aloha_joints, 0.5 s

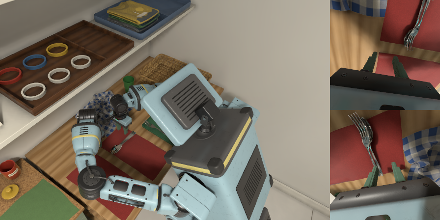R joints 129 -1 -91 64 96 -91 -25, 568 48 862, -1 0 -100, 100 -1 -1, 38. L joints 133 32 -95 79 98 -91 -43, 609 201 881, 0 0 -100, -100 0 0, 44. Torso joints 297. Base. Camera 11 573 1867, 33 -58 -74, -83 -56 7
[2.328, 0.562, -1.661, 1.375, 1.714, -1.595, -0.757, 0.40, 2.255, -0.015, -1.593, 1.117, 1.672, -1.595, -0.431, 0.35, 0.297, 0.000, 0.000, 0.000]

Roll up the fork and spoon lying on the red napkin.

[2.273, 0.477, -1.672, 1.337, 1.675, -1.548, -0.721, 0.40, 2.235, 0.016, -1.618, 0.994, 1.665, -1.578, -0.587, 0.38, 0.299, 0.000, 0.000, 0.000]
